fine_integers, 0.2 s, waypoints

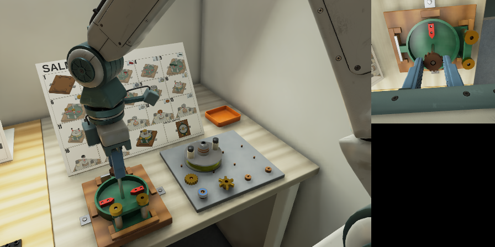R 485 181 902, -1 0 -100, -100 1 1, 32. Base. Camera 53 256 1268, 74 -41 -53, -49 -87 -1
48459,18131,90199,22048,-22322,-55,3195,0,0,0

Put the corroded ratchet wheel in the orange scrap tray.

48875,17705,92088,21753,-22608,-55,2189,-1,-1,3
